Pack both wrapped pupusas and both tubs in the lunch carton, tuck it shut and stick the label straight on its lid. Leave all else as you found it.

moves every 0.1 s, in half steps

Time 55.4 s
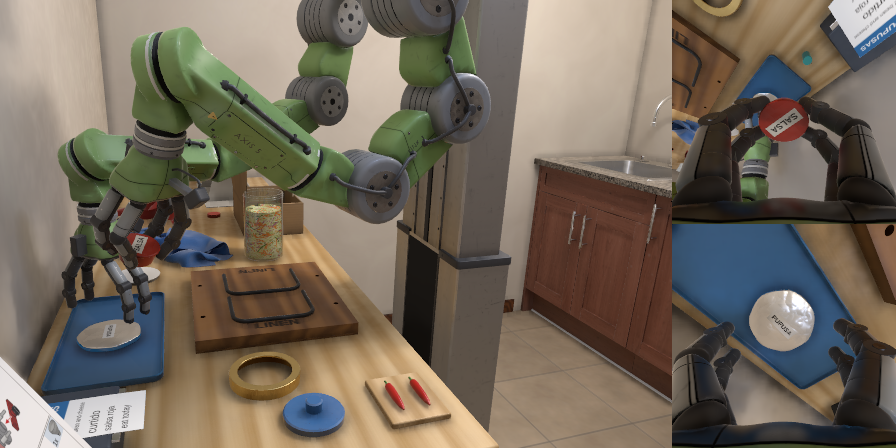C516 R406600453500600500592500460111t518437647i518563646m482564647r482436647e464536504 L437560414470593519445499416031t519523645i518477645m482475646r482525646e514541433

hold
hold
hold
hold
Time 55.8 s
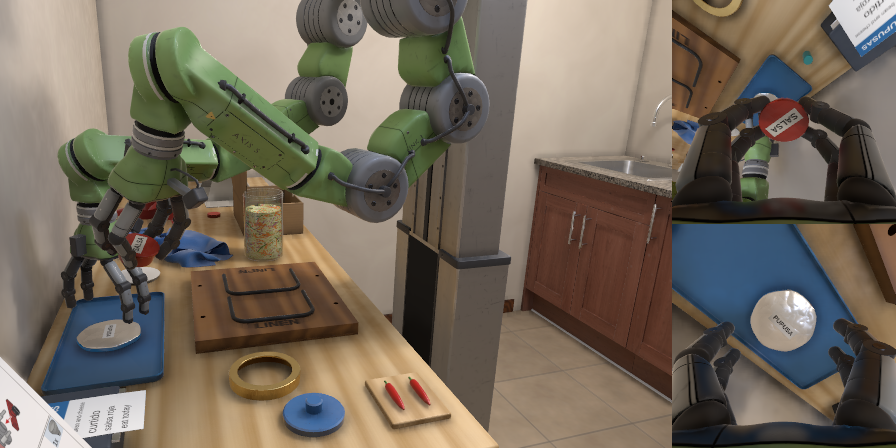C516 R405600453500600500592500460111t518437647i518563646m482564647r482436647e464536504 L436561414470594519445500417031t519523645i518477645m482475646r482525646e514541433

hold
R502498502
L504498503
R499498504
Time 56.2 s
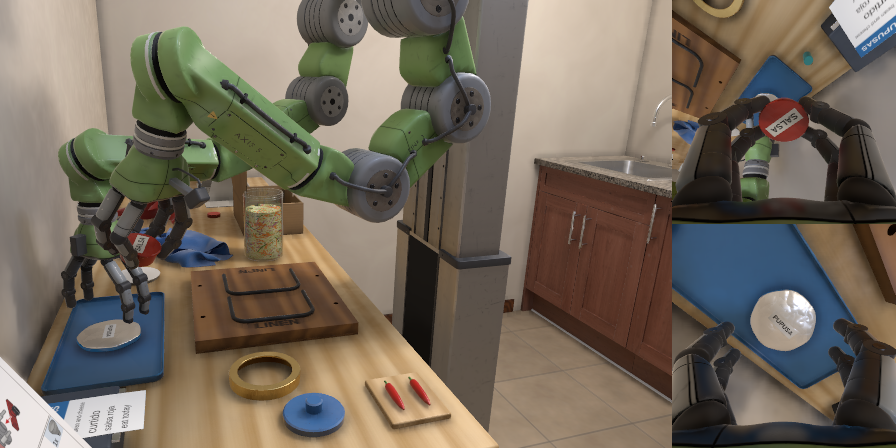C516 R406600453500600500592500460111t518437647i518563646m482564647r482436647e464536504 L437561414470594519445500417031t519523645i518477645m482475646r482525646e514541433

hold
hold
R502520502
R500538502
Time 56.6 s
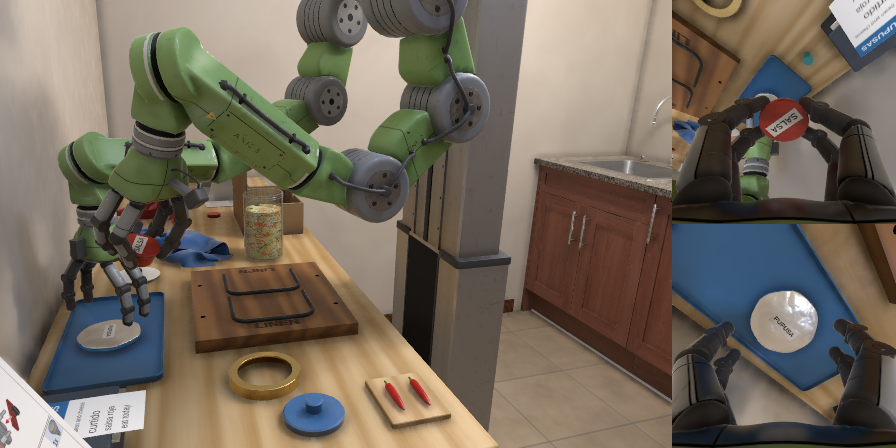C516 R405603453500600500592500460111t518437647i518563646m482564647r482436647e464536504 L437561414470594519445500417031t519523645i518477645m482475646r482525646e514541433

R500546502
R500542502
R502536502
R502530502
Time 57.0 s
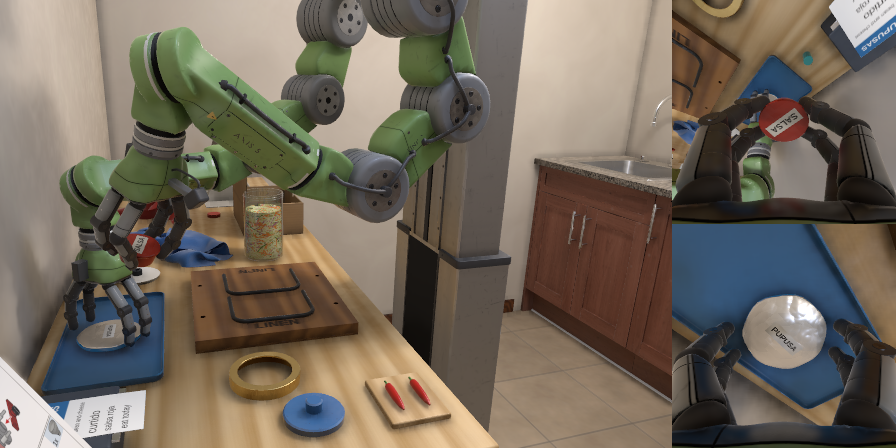C516 R405611453500600500592500460111t518437647i518563646m482564647r482436647e463538503 L437561414470594519445500417031t519523645i518477645m482475646r482525646e514541433

R502522502
R504516503
R502508502
hold
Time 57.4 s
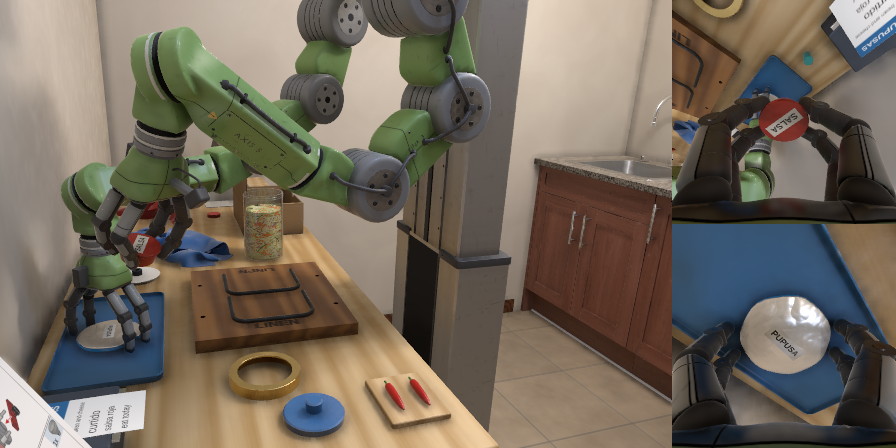C516 R405614453500600499592500460111t518437647i518564646m482564647r482436646e463538503 L437561414470594519445500417031t519523645i518477645m482475646r482525646e514541433

hold
Rt500504500i500496500m500497500r500503500
Rt500506500i500494500m500495500r500505500
Rr500506500
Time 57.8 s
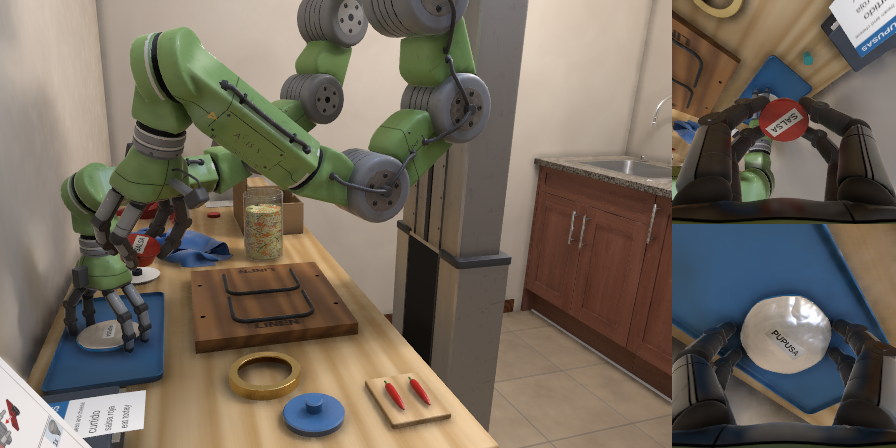C516 R405614453500600499592500460106t518439646i518561646m482562646r482439646e463538503 L437561414470594519445500417031t519523645i518477645m482475646r482525646e514541433

Ri500493501m500494500r500506500
Ri500493501m500494500r500506500
Ri500493501m500493501r500507501
Rt500503500i500493501m500493501r500507501
Rt500504500i500493501m500493501r500507501
Ri500493500
Rt500503500m500494500
Rt500499500i500499500r500506500
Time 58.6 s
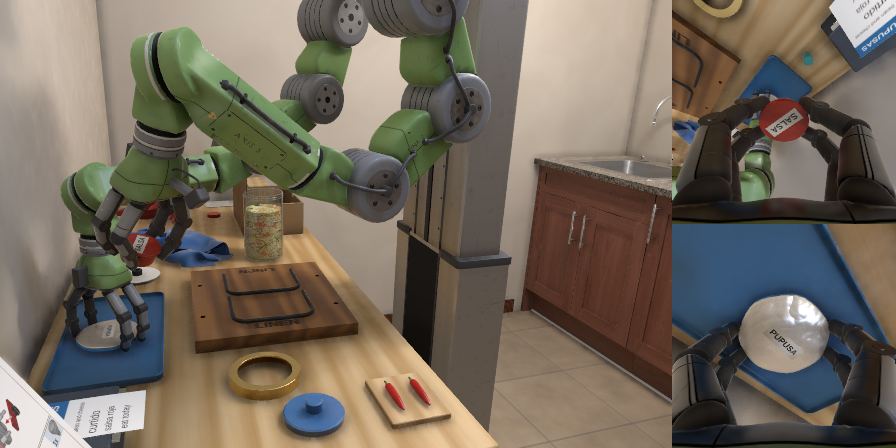C516 R405614453500600499592500460096t518444646i518556646m482555646r482445646e463538503 L437561414470594519445500417031t519523645i518477645m482475646r482525646e514541433

Ri500499501m500499500r500501500
Rt500503500i500492501m500494501r500507501
Rt500508501i500486501m500488501r500512501
R505506505502500500500t500511501i500481501m500483501r500517501
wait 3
R503500505 Li501508498m501513496r501489497
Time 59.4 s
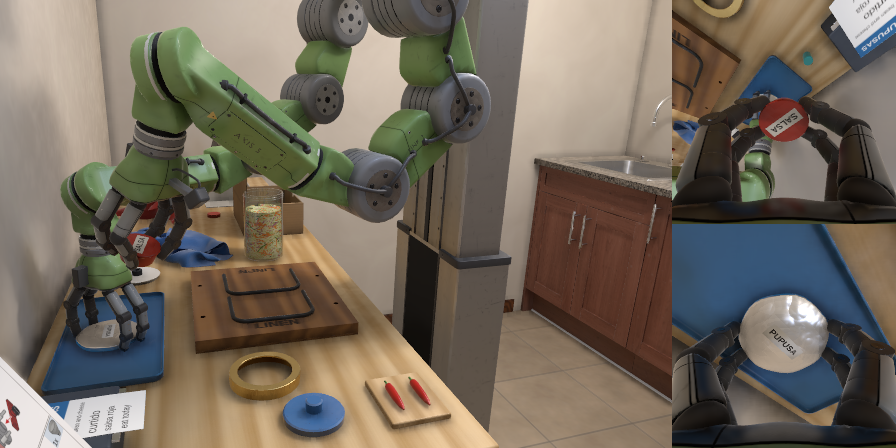C516 R405613453500600499592500460093t519445647i518554646m482553646r482446646e463538503 L437561414470594519445500417031t519523645i518477645m482475646r482525646e514541433

R503488506
R503466506e503502505
R503442508e507502509
R504422529494500503500
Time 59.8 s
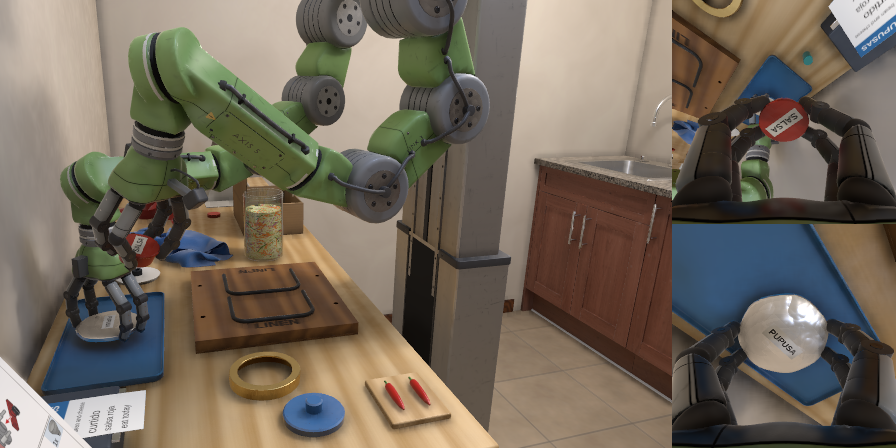C516 R405608454500600500592500460092t519445647i518553646m482552647r482446646e464539504 L437561414471594519445500417031t519523645i518477645m482475646r482525645e514541433

R506410555485500506500
R508406572483500508500
R507406578483500508500
R505410579483500506500
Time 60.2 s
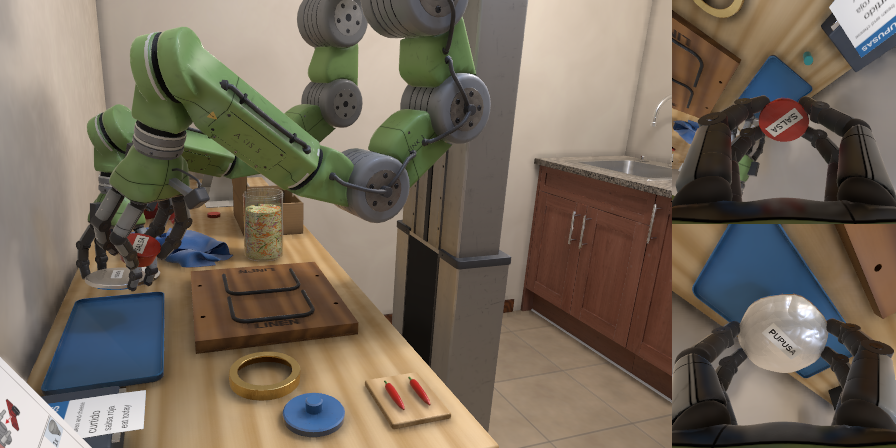C516 R406589466494599488592501460092t519445647i518553646m482552647r482446646e473541516 L437561414470594519445500417031t519523645i518477645m482475646r482525645e514541433

R505418581483500506500 Li501508498m501512496r501489497
R506426588485500506500 Li501508498m501512496r501489497
R507432594487500504500 Li501508498m501512496r501489497
R508440600489500505500 Lt499494499i501508499m501512497r501489497
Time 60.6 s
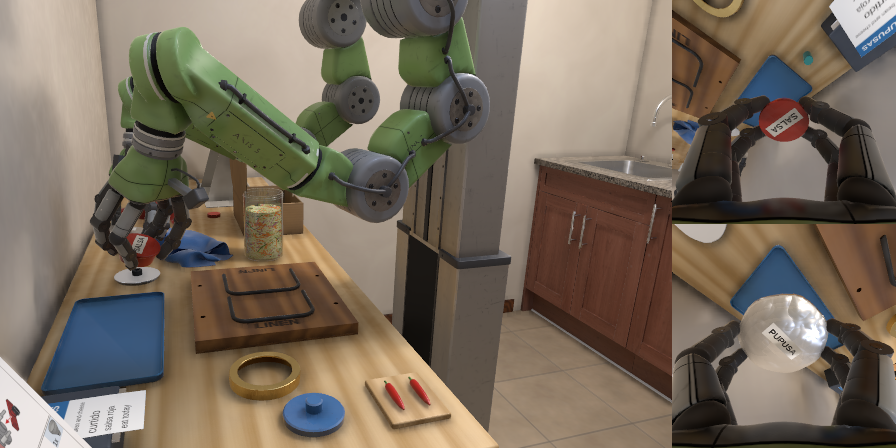C516 R407573484489597477591500460092t519445647i518553646m482552647r482446646e480541527 L437561414470594519445500417031t519523645i518477645m482475646r482525645e514541433

R509444606489500505500 Li501508499m501512497r501489497
R509448608489498505500 Li501508498m501512496r501489497
R508452602489498505500 Li501509498m501513496r501489497
R505468565494500501500 Li501509498m501513496r501489497
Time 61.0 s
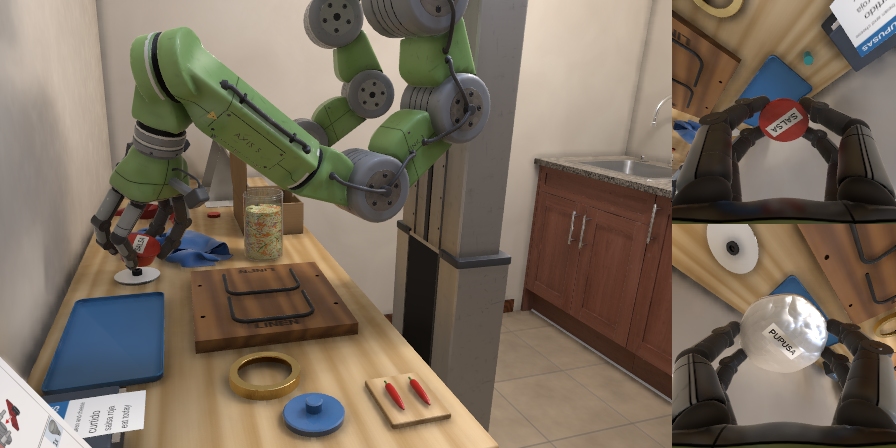C516 R409563505486594468592501460092t519445647i518553646m482552647r482446646e486538533 L437561414470594519445500417031t518523646i518477646m482475646r482525645e514541433

Li501508498m501512496r501489497
R502498502
hold
hold
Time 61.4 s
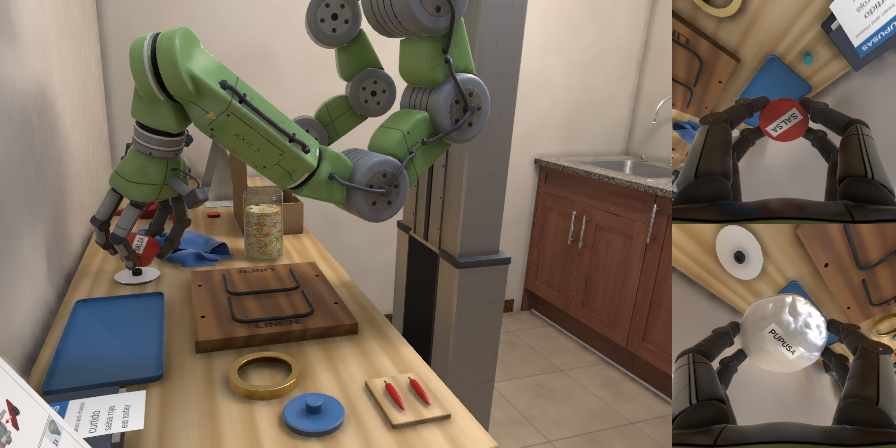C516 R409561508486594468592500460092t519445647i518553646m482552647r482446646e487537534 L437561414471594519445500417031t518524646i518477646m482475646r482525645e514541433

B496498500
R504496503 B488493500
B478488500
B470483500
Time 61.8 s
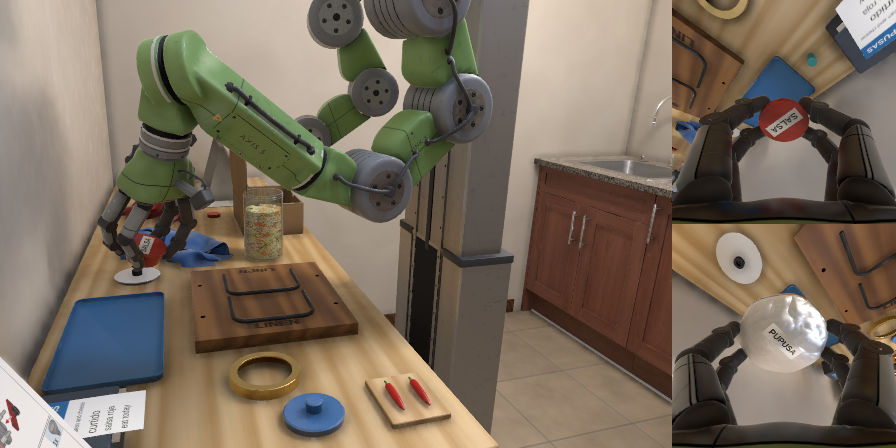C516 R412561510486594468592500460092t519445647i518553646m482552647r482446646e491537538 L439561417471594520445500417031t518524646i518477646m482475646r482525645e518541437

B462479500
B455474500
B449471500
B445468500
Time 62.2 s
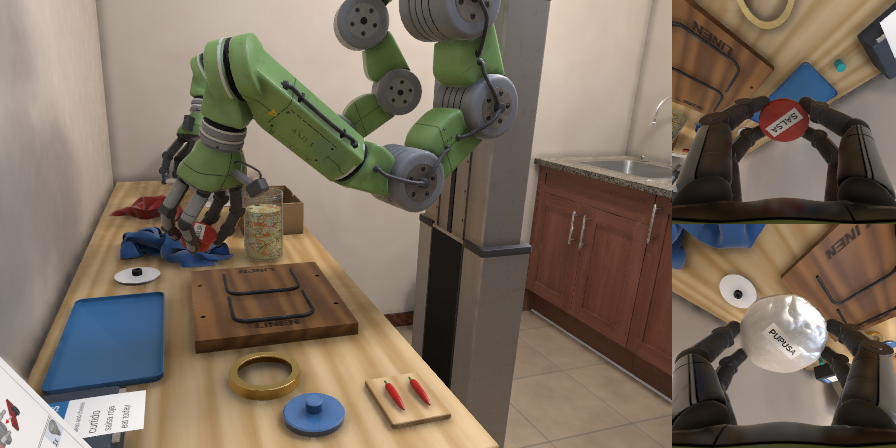C516 R427561526486594468592500460092t519445647i518553646m482552647r482446646e505537553 L455561433470594519445500417031t518524646i518477646m482475646r482525645e532541452

B441467500
B439465500
B438465501
B438465501
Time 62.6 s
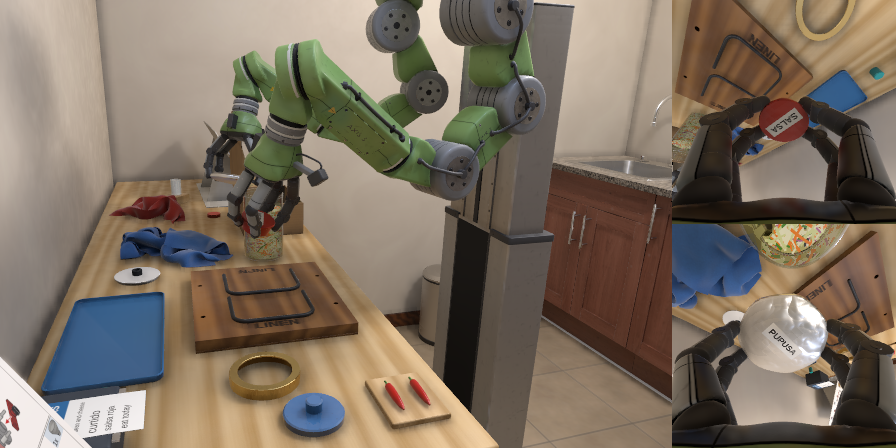C516 R447561547486594468592500460092t519445647i518553646m482552647r482446646e524537573 L475561453470594519445500417031t518524646i518477646m482475646r482525645e552541472

B440466500
B443468500
B447470500
B453473500
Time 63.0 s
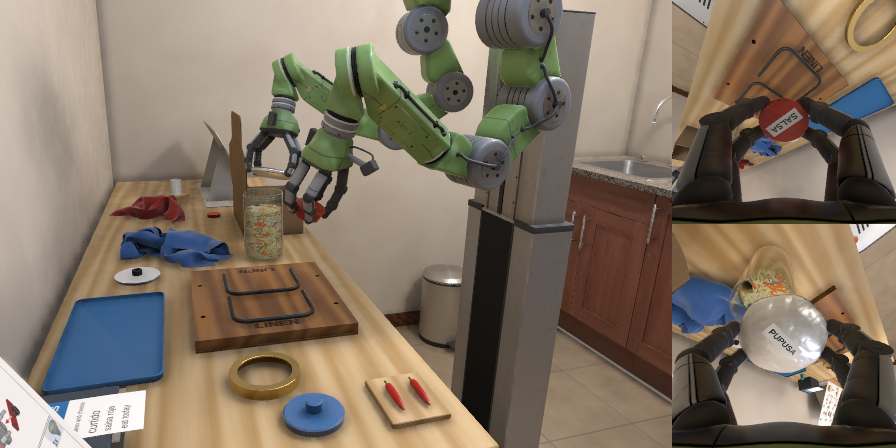C516 R466561567486594468592500460092t519445647i518553646m482552647r482446646e543537593 L494560474470594519445499417031t518524646i518477646m482475646r482525645e571541492

B460477500
B467482500
B475486500
B484491500
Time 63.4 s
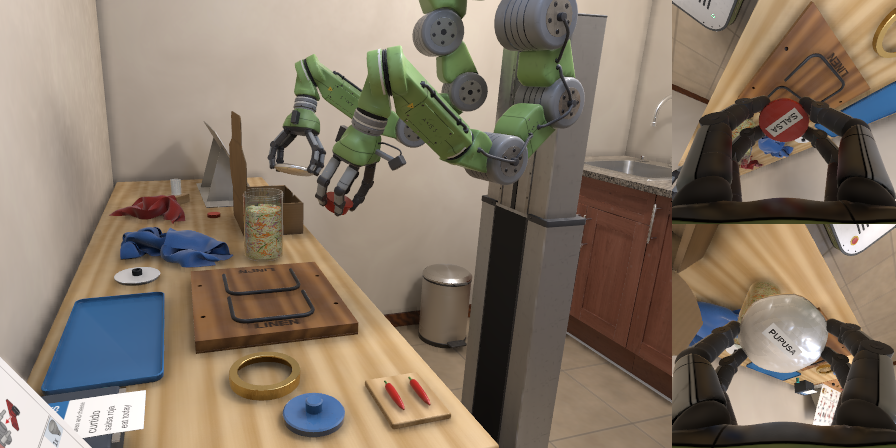C516 R478561580486593467592500460092t519445647i518553646m482552647r482446646e555537605 L506560486470594519445499417031t518524646i518477646m482475646r482525645e582541504

B493495500
B498496500
B500491500
B499483500
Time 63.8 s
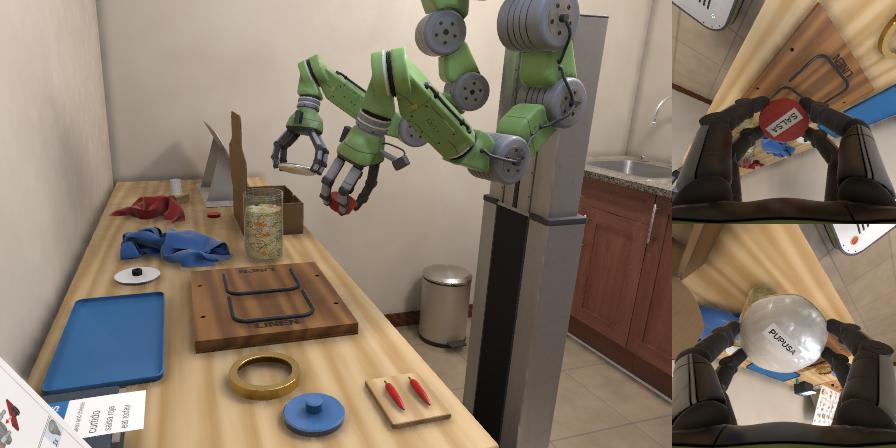C516 R479561581486594468592500460092t519445647i518553646m482552647r482446646e556537608 L506561488470594519445500417031t518524646i518477646m482475646r482525645e584541507

B499475500
B498468501
B498461501
B497455500
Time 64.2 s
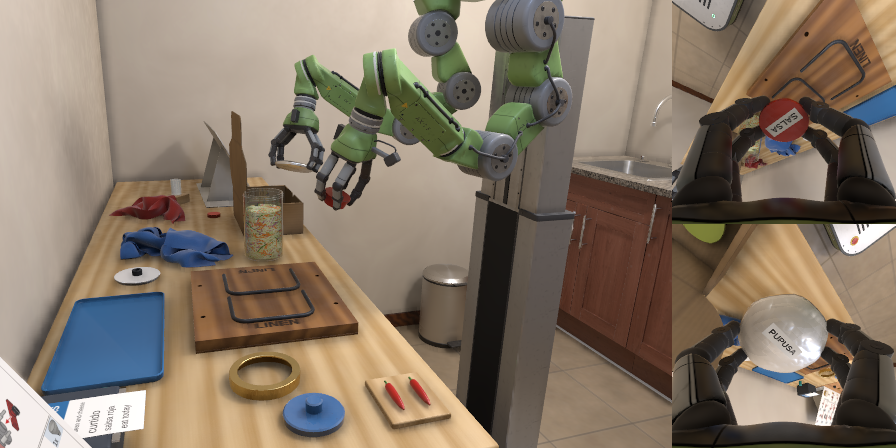C516 R476561594486594468592500460092t519445647i518553646m482552647r482446646e553537620 L504561500470594519445500416031t518524646i518477646m482475646r482525645e581541520

B497450500
B496446501
B496441501
B496438501
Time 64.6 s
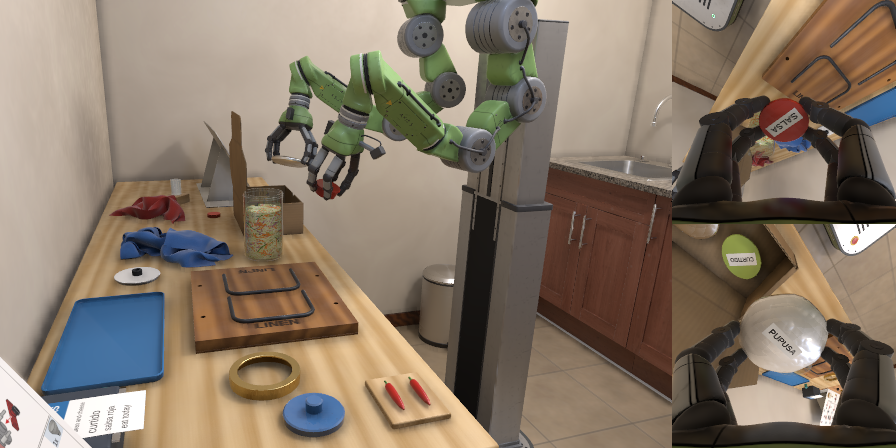C516 R470561615486594468592500460092t519445647i518553646m482552647r482446646e548537642 L498561521470594519445500416031t518524646i518477646m482475646r482525645e576541541

B497436500
B496435500
B496434501
B496434501
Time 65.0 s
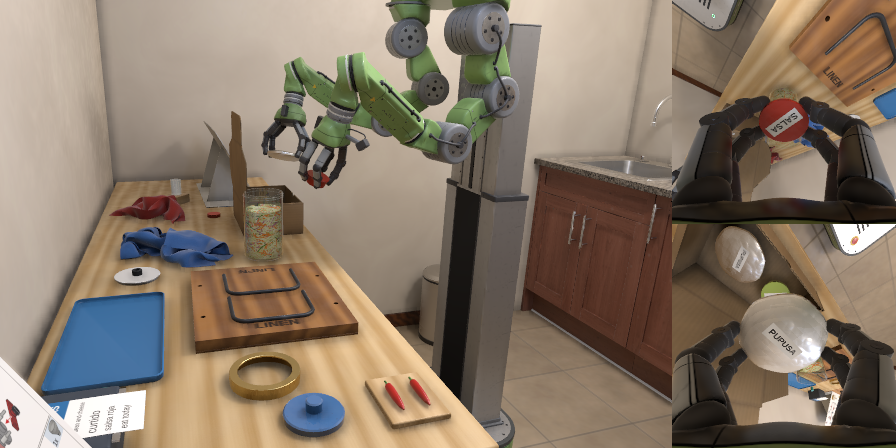C516 R464561642486594468592500460092t519445647i518553646m482552647r482446646e541537669 L492561548470594519445500416031t518524646i518477646m482475646r482525645e570541568

B496435501
B496437500
B496441501
B497445501
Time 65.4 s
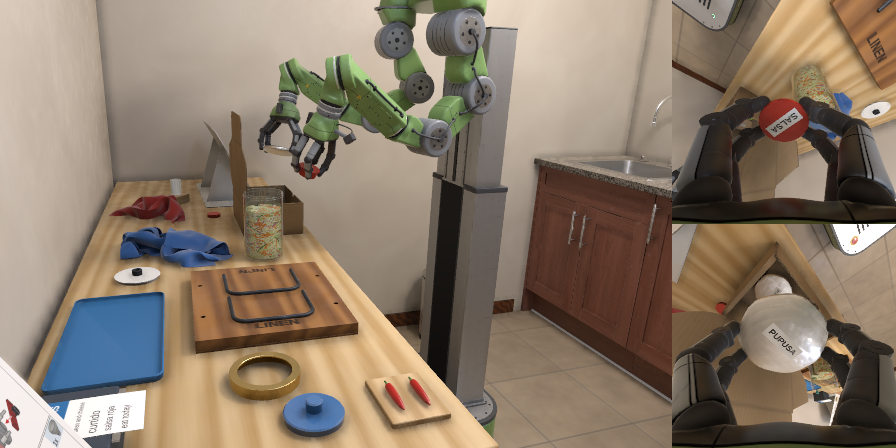C516 R458561668486594468592500461092t519445647i518553646m482552647r482446646e535537694 L486561574470594519445500416031t518524646i518477646m482475646r482525645e564541593

B497449501
B497455500
B497462500
B498468500
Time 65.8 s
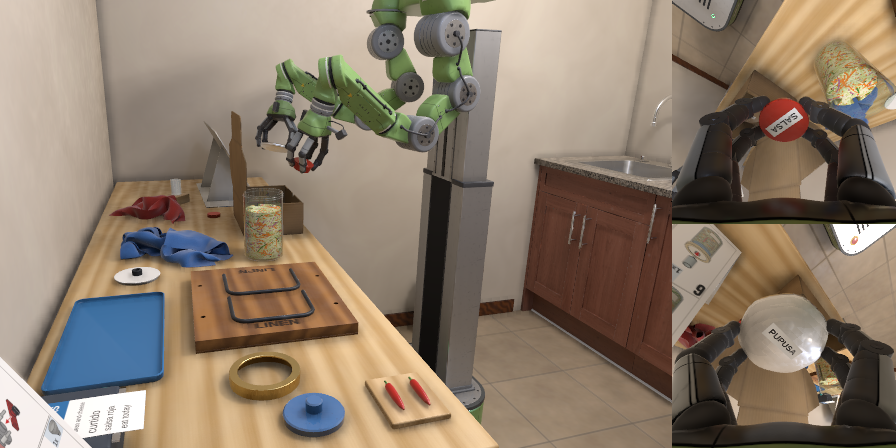C516 R453561687486594467592500461092t519445647i518553646m482552647r482446646e531537713 L482561593470594519446499416031t518524646i518477646m482475646r482525645e559541612

B499474500
B499481500
B499489500
hold
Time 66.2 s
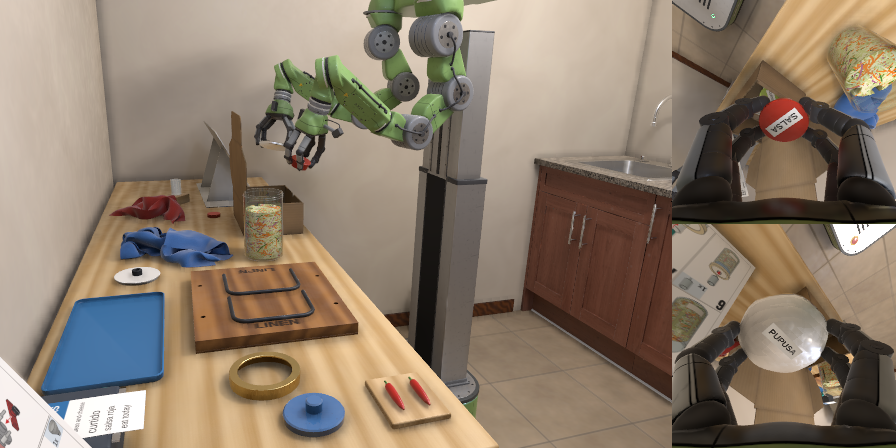C516 R451561695486594467592500461092t519445647i518553646m482552647r482446646e529537721 L480561601470594519446499416031t518524646i518477646m482475646r482525645e557541620

hold
hold
hold
hold
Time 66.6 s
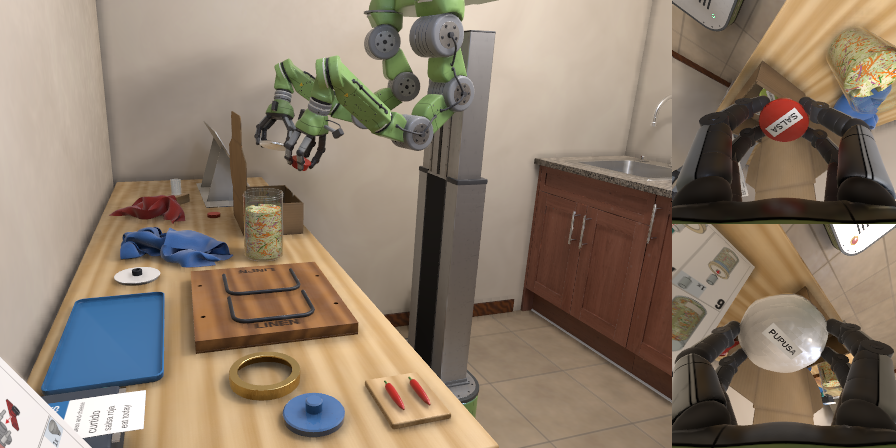C516 R452561694486594468592500461092t519445647i518553646m482552647r482446646e529537721 L480561600470594519446500416031t518524646i518477646m482475646r482525645e557541620

hold
R496518467508490497500
R492538426519480497500
R491548404523474495500i501485500m501486500r501517500
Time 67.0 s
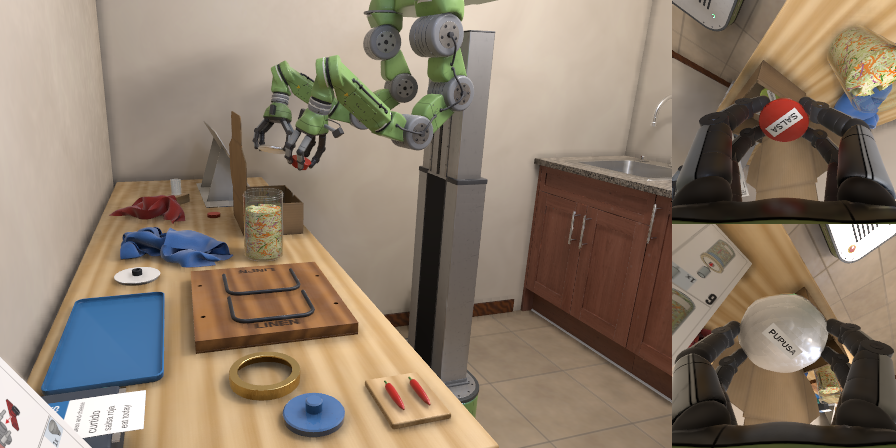C516 R451565687490596473594500467092t519445647i518553646m482552647r482446646e525537719 L480561601470594519446499416031t518524646i518477646m482475646r482525645e557541620

R491550402523474495500
R491548402523474497500
R491548406523474497500
R492550410523474497500
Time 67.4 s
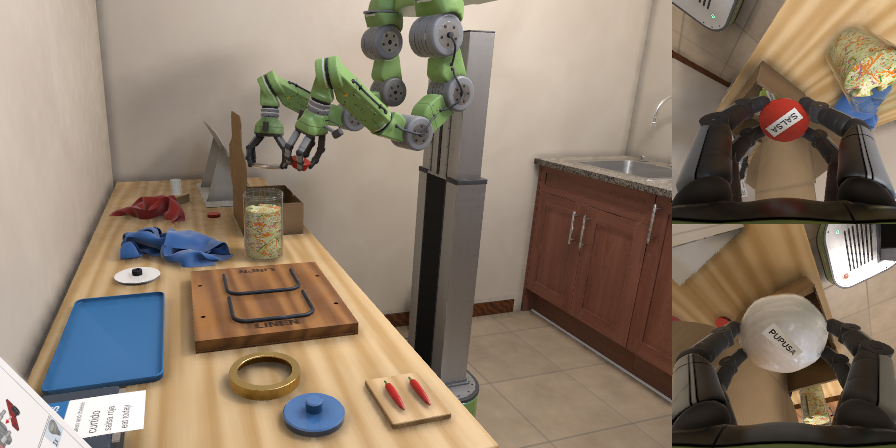C516 R448576668498599489599501486092t519445647i518553646m482552647r482446646e515537709 L480561600470594519446500416031t518524646i518477646m482475646r482525645e557541620

R493552416521476497500
R496556441514484498500
R498560467506492501500
R502566488
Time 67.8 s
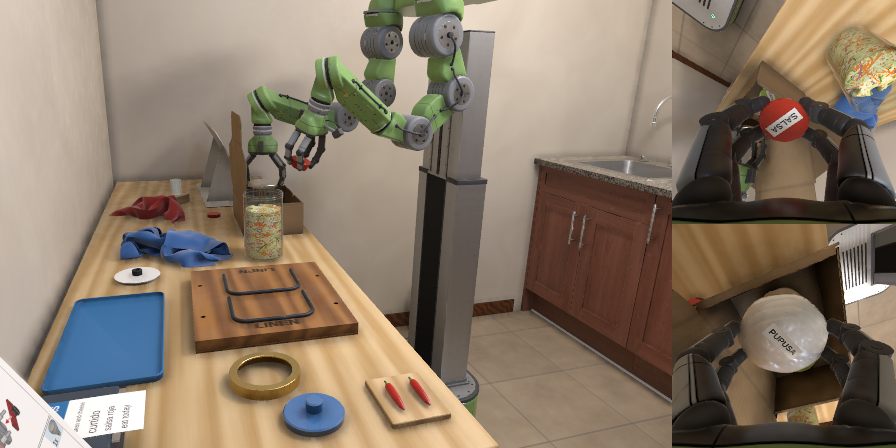C516 R447588655501600500600499498092t519445647i518553646m482552647r482446646e509538699 L480561600470594519446500416031t518524646i518477646m482475646r482525645e557541620

R502568498
R504570503
R504568503
R502554502
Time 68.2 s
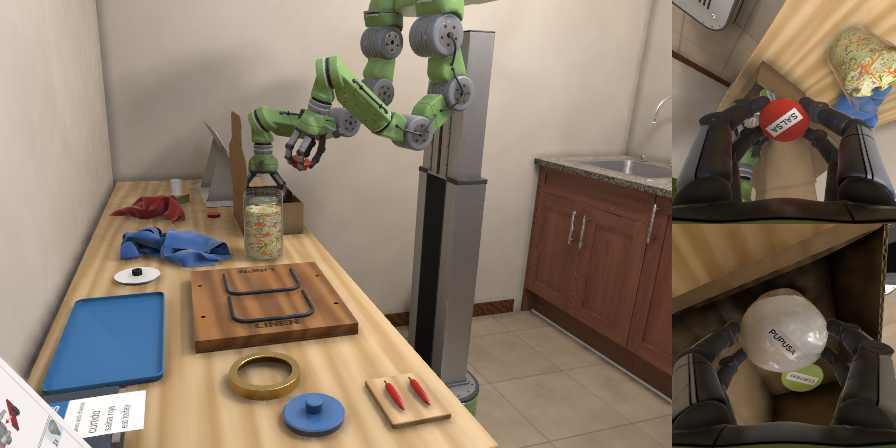C516 R447603655501600500600499498092t519445647i518553646m482552647r482446646e510542699 L480561601470594519446500416031t518524646i518477646m482475646r482525645e557541620

R500540502
R502526502
R502516502
hold
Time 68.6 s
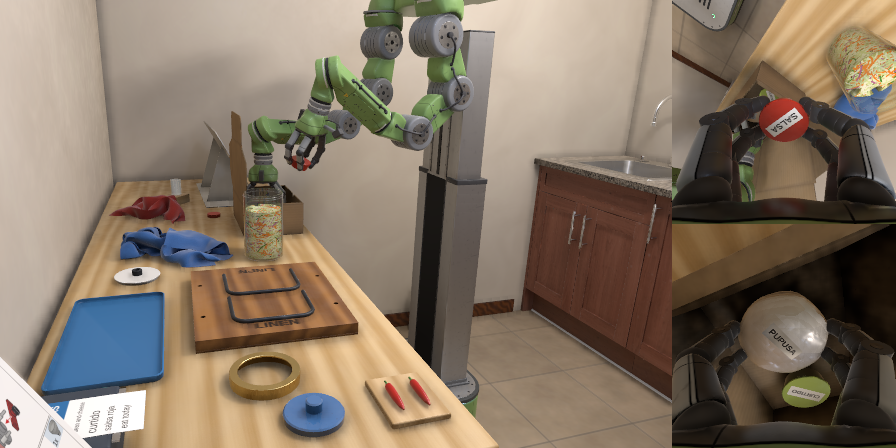C516 R447610655500600500600500498092t519445647i518553646m482552647r482446646e510544699 L480561600470594519446500416031t518524646i518477646m482475646r482525645e557541620

R502500502
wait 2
R502500500t500505500i500492500m500493500r500508500
Rt500499500i500500501m500500501r500500501 Lt500493498i500509498m500512497r500490498
Ri500501500m500501500r500499500
